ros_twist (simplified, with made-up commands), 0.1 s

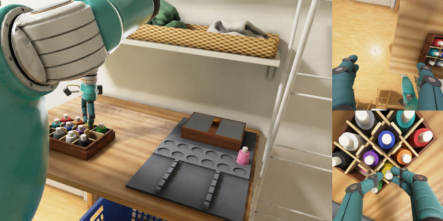R 476 -13 69, 3 2 -100, 76 65 4, 16, tips 0 -18 146, 12 15 146, -12 15 146. L 441 327 209, 0 0 -100, 0 -100 0, 126, tips 0 75 145, 12 -74 147, -12 -74 147. Base. Camera -318 -494 498, 90 22 -38, 27 -96 8

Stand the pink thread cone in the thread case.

right_twist: {linear: {x: 0.000, y: 0.000, z: 0.030}, angular: {x: 0.00, y: 0.00, z: 0.00}}
right_gripper: {position: 0.017}
right_thumb: {thumb_x: 0.000, thumb_y: 0.000, thumb_z: 0.000}
right_index: {index_x: 0.000, index_y: 0.000, index_z: 0.000}
right_middle: {middle_x: 0.000, middle_y: 0.000, middle_z: 0.000}
left_twist: {linear: {x: 0.000, y: 0.000, z: 0.000}, angular: {x: 0.00, y: 0.00, z: 0.00}}
left_gripper: {position: 0.126}
left_thumb: {thumb_x: 0.000, thumb_y: 0.000, thumb_z: 0.000}
left_index: {index_x: 0.000, index_y: 0.000, index_z: 0.000}
left_middle: {middle_x: 0.000, middle_y: 0.000, middle_z: 0.000}
cmd_vel: {linear: {x: 0.000, y: 0.000}, angular: {z: 0.00}}
